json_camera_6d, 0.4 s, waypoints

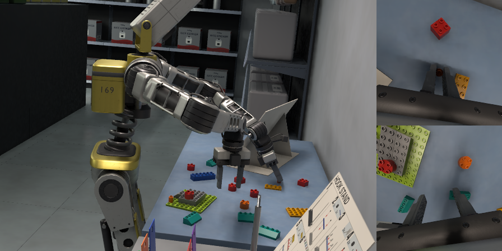R 133 193 1688, -7 97 24, 97 1 26, 55. L 358 204 2025, 44 88 18, -7 23 -97, 14. Base. Camera 675, 7 -97 -23
{"right": {"position": [0.133, 0.193, 1.688], "rotation": [-0.245, -0.247, 0.938, 0.967, 0.011, 0.255], "gripper": 0.055}, "left": {"position": [0.358, 0.204, 2.025], "rotation": [0.897, -0.413, -0.160, -0.067, 0.231, -0.971], "gripper": 0.014}, "base": [0.000, 0.000, 0.000]}

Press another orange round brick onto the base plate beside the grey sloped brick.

{"right": {"position": [0.133, 0.193, 1.688], "rotation": [-0.246, -0.247, 0.937, 0.967, 0.011, 0.256], "gripper": 0.055}, "left": {"position": [0.295, 0.177, 1.985], "rotation": [0.853, -0.357, -0.380, -0.327, 0.200, -0.923], "gripper": 0.000}, "base": [0.000, 0.000, 0.000]}
